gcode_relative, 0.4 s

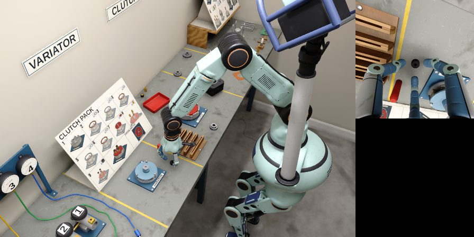R 368 280 35, -1 -1 -100, 22 98 -1, 44, tips 0 -30 146, 26 15 147, -26 15 147. Base. Camera -38 999 1111, 33 -63 -71, -88 -47 0

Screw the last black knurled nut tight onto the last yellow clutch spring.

G91 G1 X-0.1 Y0.1 Z-3.9 A0.0 B0.0 C0.0 S42.4
M100 (thumb) 0.0 2.0 0.0
M100 (index) -2.6 -2.3 -0.1
M100 (middle) 1.4 -1.0 0.1
